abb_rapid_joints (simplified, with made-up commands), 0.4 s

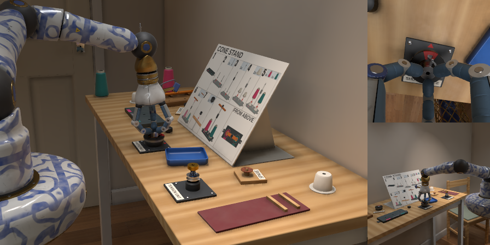R joints -81 70 -75 93 70 69 104, 490 302 46, 10 -2 -99, -36 -93 -2, 18, tips 0 -18 133, 14 8 133, -15 7 133. Torso joints 526. Base. Camera 81 -797 445, 40 87 -30, 91 -41 1
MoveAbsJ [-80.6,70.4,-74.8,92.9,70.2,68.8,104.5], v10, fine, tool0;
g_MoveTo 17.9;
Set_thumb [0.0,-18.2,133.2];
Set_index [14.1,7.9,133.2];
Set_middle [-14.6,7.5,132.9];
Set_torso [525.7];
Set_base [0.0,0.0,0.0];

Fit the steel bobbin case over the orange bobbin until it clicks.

MoveAbsJ [-75.8,71.1,-73.4,87.6,69.7,75.3,105.1], v60, fine, tool0;
g_MoveTo 2.8;
Set_thumb [0.0,-15.1,131.7];
Set_index [7.3,4.3,129.0];
Set_middle [-7.4,5.0,129.0];
Set_base [0.0,-0.1,0.0];
